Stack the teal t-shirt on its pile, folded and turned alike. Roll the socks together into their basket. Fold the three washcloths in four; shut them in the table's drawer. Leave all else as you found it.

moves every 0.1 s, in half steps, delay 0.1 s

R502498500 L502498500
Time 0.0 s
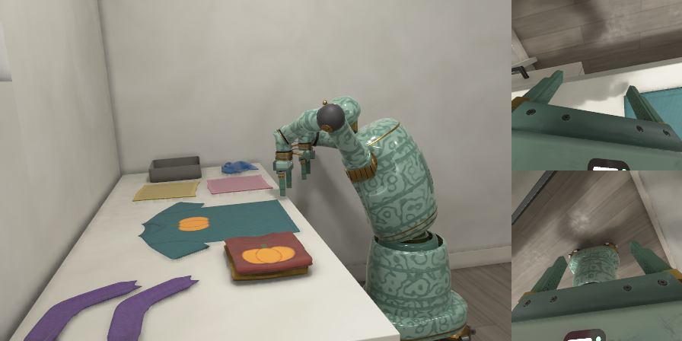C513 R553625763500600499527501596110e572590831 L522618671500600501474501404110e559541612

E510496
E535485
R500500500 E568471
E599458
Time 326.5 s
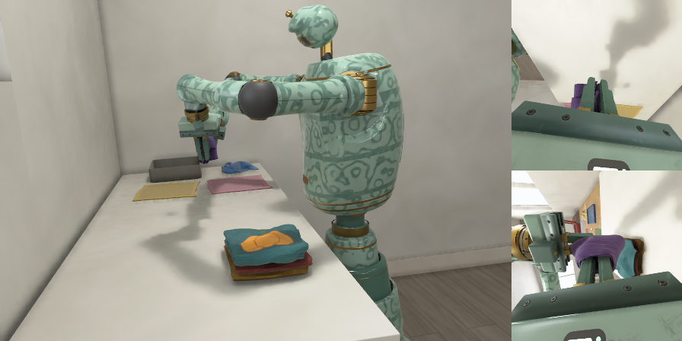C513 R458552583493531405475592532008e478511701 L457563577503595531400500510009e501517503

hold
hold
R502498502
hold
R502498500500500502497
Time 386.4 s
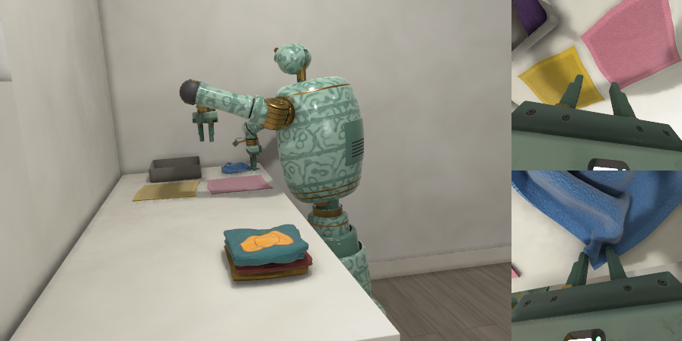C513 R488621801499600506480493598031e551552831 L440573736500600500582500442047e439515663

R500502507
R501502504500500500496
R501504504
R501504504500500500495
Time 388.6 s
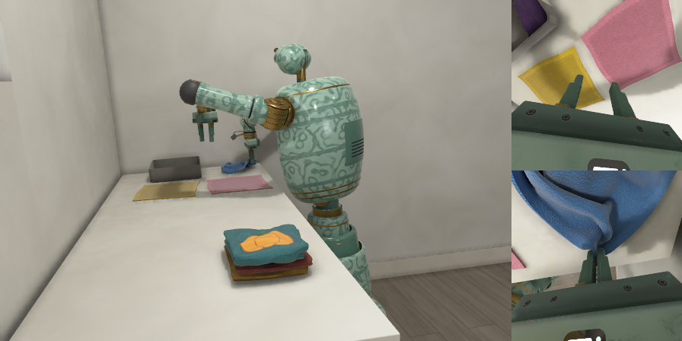C513 R486610804500600502480498598004e552548832 L440573736500600500582499442047e439515664

R477410499496486498500
R474410498499482498500
R474408498500482500500
R477410499500484500500
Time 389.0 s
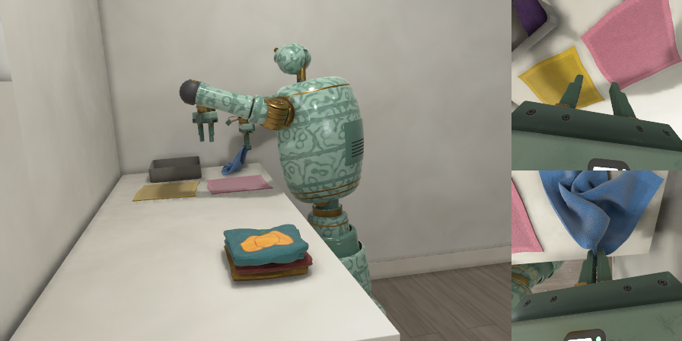C513 R481591804501600500470500595004e549537831 L440573736500600500582499442047e439515664

R483414500500482500500
R487420499500476500500
R493422497500472500500
R496426498499468498500
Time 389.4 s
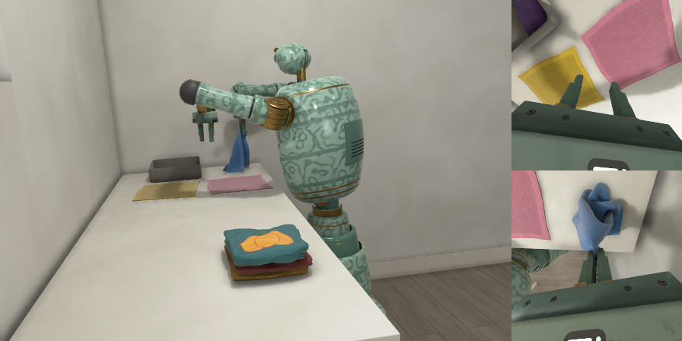C513 R478573803500600500456500590004e546527828 L440573736500600500582499442047e439515664

R498426497499466498500
R498430497500466500500
R499432496500466500500
R498436494500466500500
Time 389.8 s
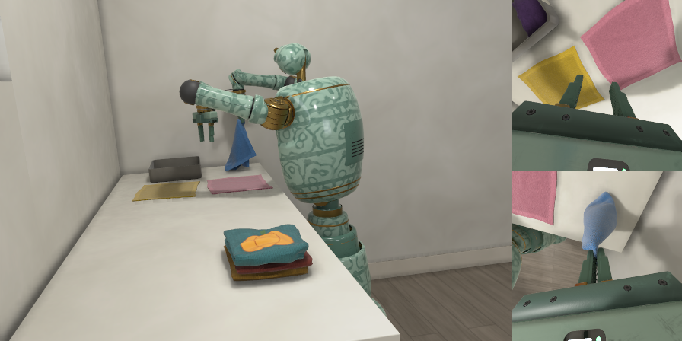C513 R477558803501600500435500576004e544519825 L440573736500600500582499442047e439515664

R498440494500466500500
R501454494500472500500
R502468496500480500500
R500484497
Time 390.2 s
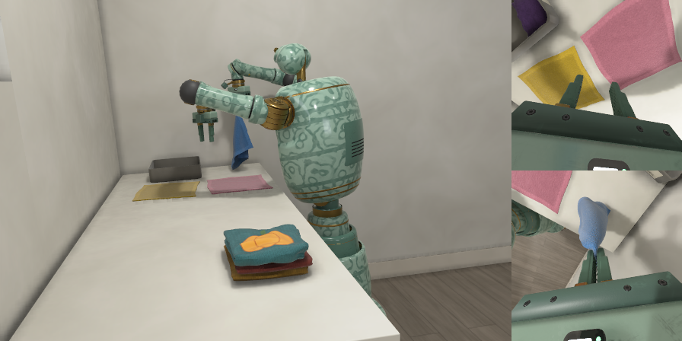C513 R477547802500600500420500560004e543513822 L440573736500600500582500442047e439515664

hold
hold
hold
R503498500500498500500
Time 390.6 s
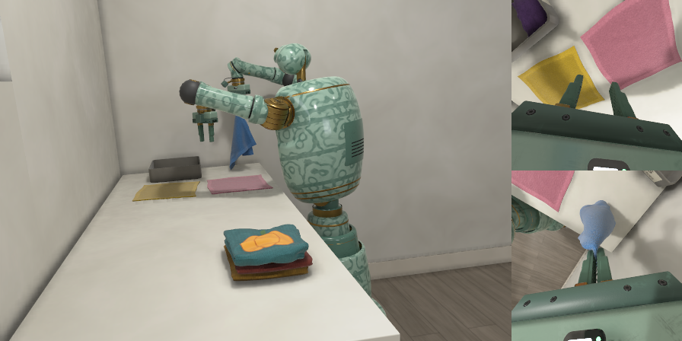C513 R477546801500600500419500558004e543512822 L440573736500600500582499442047e439515664

hold
hold
hold
R502494499 L502494499
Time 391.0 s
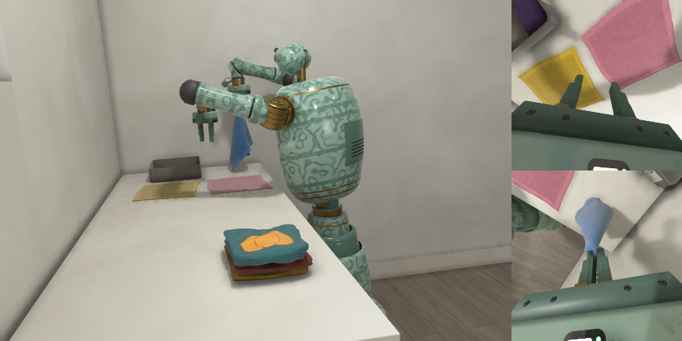C513 R477546802500600500418500558004e543512822 L440573736500600500582499442047e439515664

R503480498e507474493 L502480499501502502500e503486498
R503462498e511448485 L503462498e509470496
R505446497e512436479 L503448498e512458496
R503450498e509446481 L503452498e512460499
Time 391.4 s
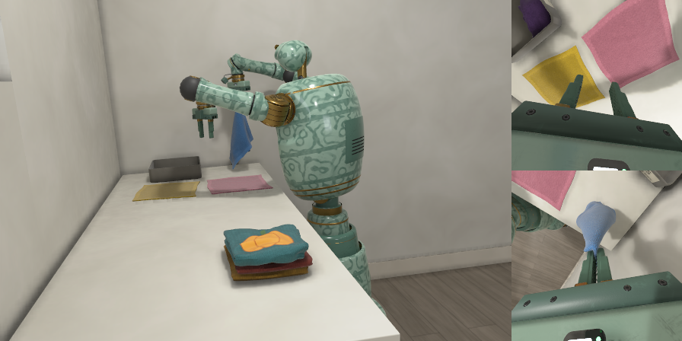C513 R478540801501600500418500558004e544506820 L440567736500600500581500441047e440512663

R500460500e505456487 L500460500e510464500
R498462501500500500500e505458487 L500460500e512460499
R502464499e505462489 L500462500e510462500
R502462499e504460488 L502462499e510462500
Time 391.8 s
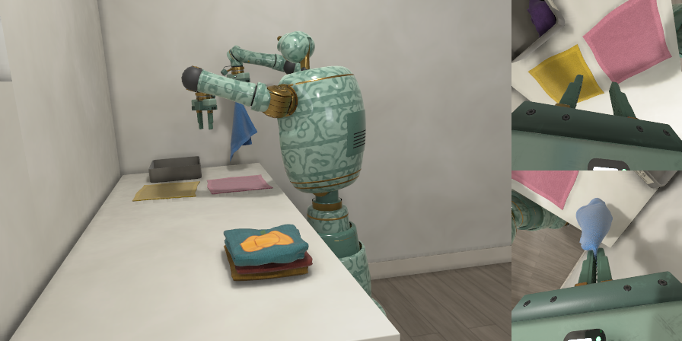C513 R478531801500600500418500558004e546496816 L440558736500600500581500441047e442503663

R500466500e502464489 L500468500e508464501
R498482501e501476494 L498482501e506474501
R498496501
L500500500
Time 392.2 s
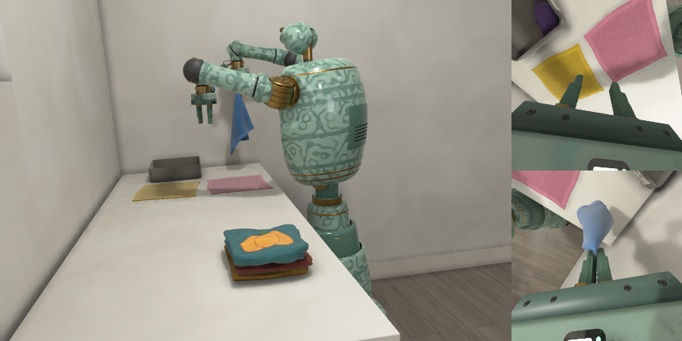C513 R477525801500600500419500558004e546488814 L440552736500600500581500441047e444496663

hold
hold
L502496499
hold
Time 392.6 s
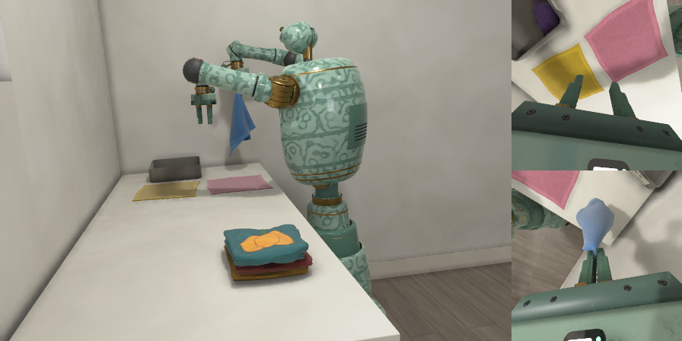C513 R477526802500600500419500558004e546488814 L440553736500600500581500441047e444496663

hold
hold
hold
B499501505
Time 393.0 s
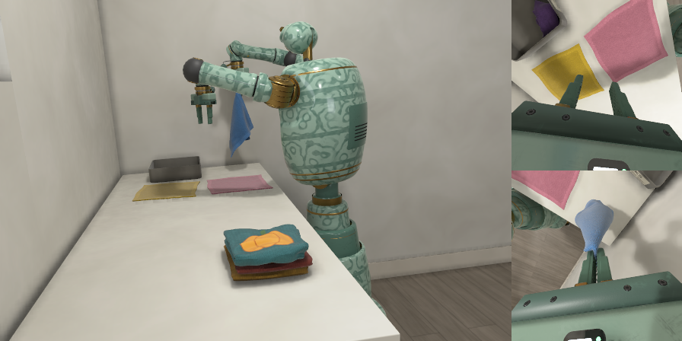C513 R477526802500600500419500558004e546488814 L440553736500600500581500441047e444496663

B497504514
B495508526
B493511537
B491514548
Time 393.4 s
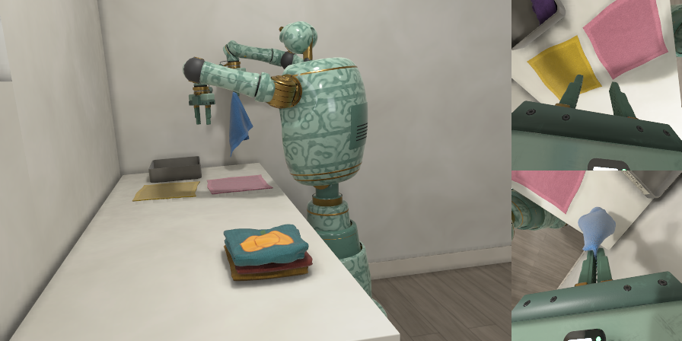C513 R472526794500600500416500554004e541488811 L438553727500600500584500446047e446496657

B489516557
B488519565
B486520572
B485522577
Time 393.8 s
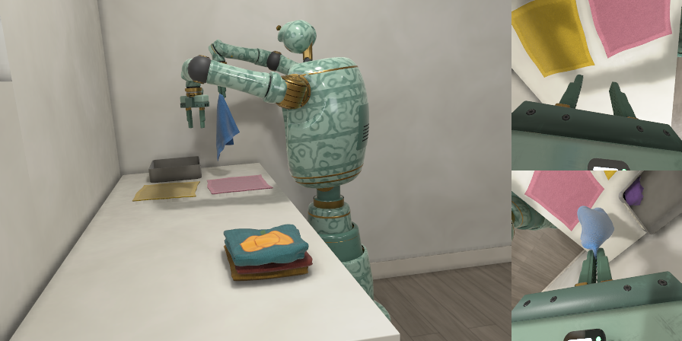C513 R456526768500600500408500538004e523488798 L435553695500600500592500461047e454496630

B484522579
B485522580
B485522578
B485522575
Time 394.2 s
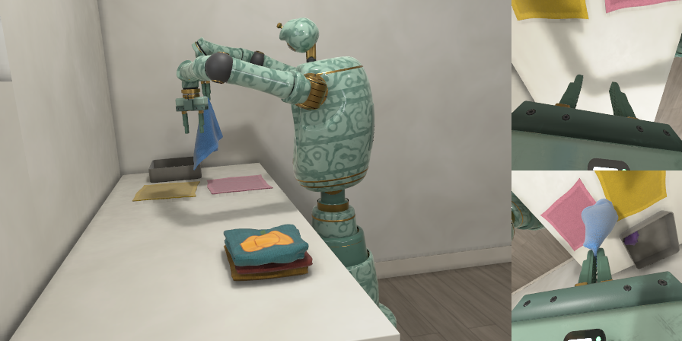C513 R444526728500600500401500515004e502488774 L440553653500600500599500484047e473496594

B486520570
B488518565
B490516556
B491513547
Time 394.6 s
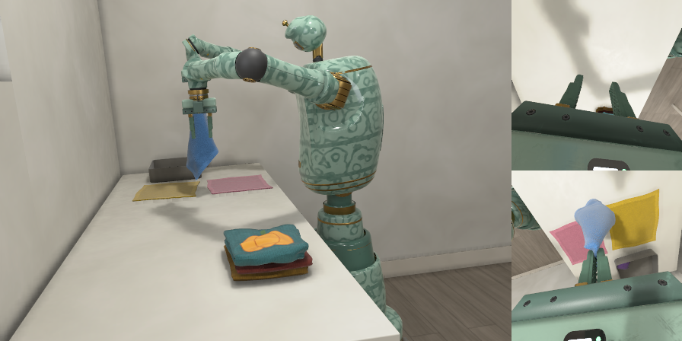C513 R441526692500600501400500495004e488488748 L452553618500600500600500504047e497496566

B493510536
B495507525
B498504513
hold
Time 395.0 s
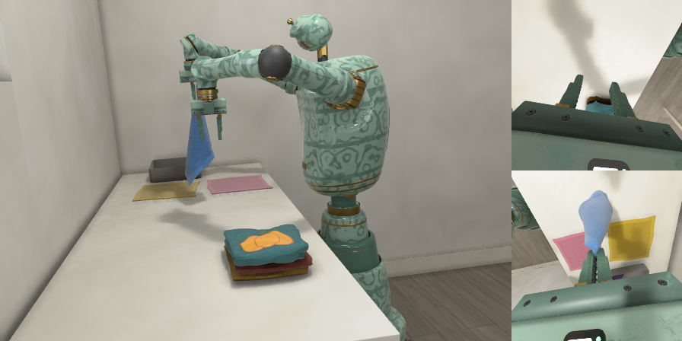C513 R442526675500600501401500485004e483488733 L460553602500600500599500514047e513496554

hold
hold
hold
hold
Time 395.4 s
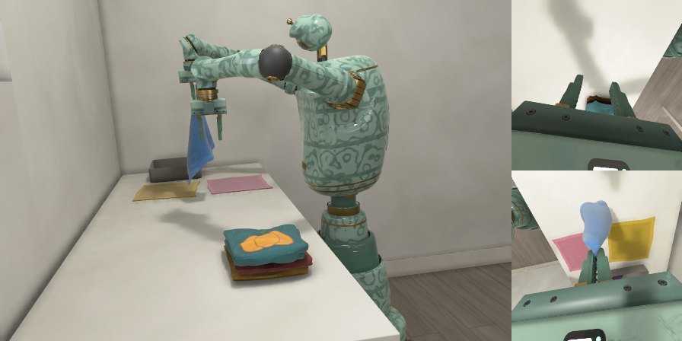C513 R441526675500600500401500485004e482488732 L460553603500600500599500514047e513496553

hold
hold
hold
hold
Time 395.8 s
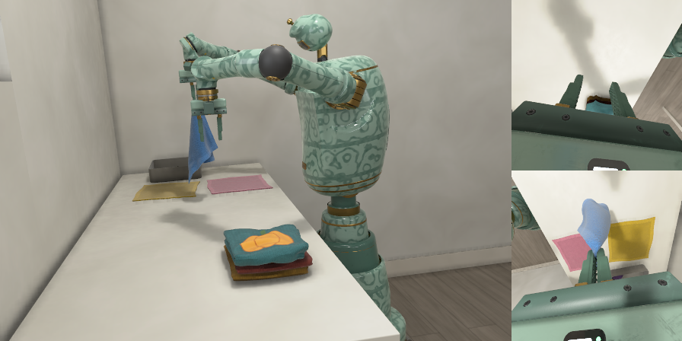C513 R441526675500600500401500485004e482488732 L460553602500600500599500514047e513496553

hold
hold
hold
hold
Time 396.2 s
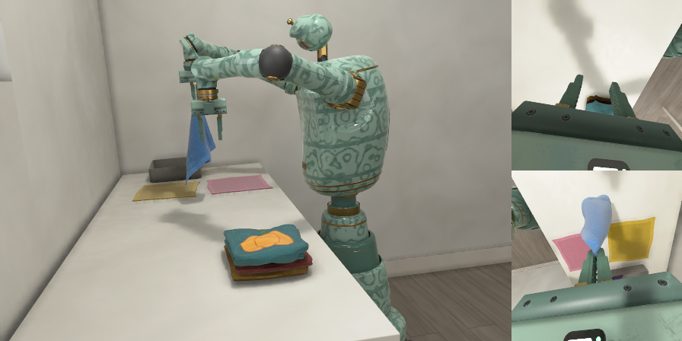C513 R441526675500600500401500485004e482488732 L460553602500600500599500514047e513496553

hold
hold
hold
hold
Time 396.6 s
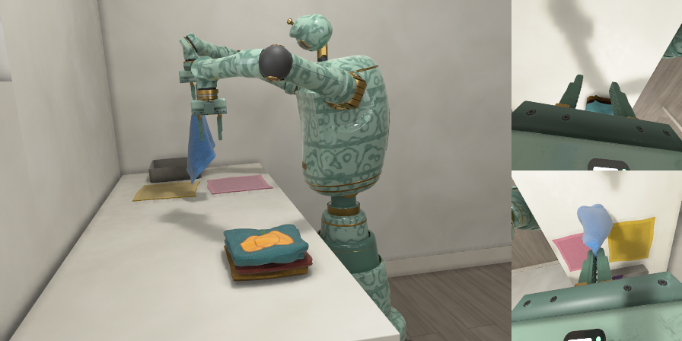C513 R441526675500600500401500485004e482488732 L460553602500600500599500514047e513496553

hold
hold
hold
hold
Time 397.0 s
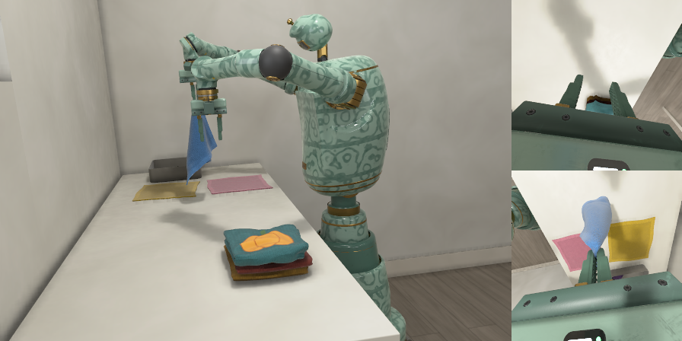C513 R441526675500600500401500485004e482488732 L460553602500600500599500514047e513496553

hold
hold
hold
hold
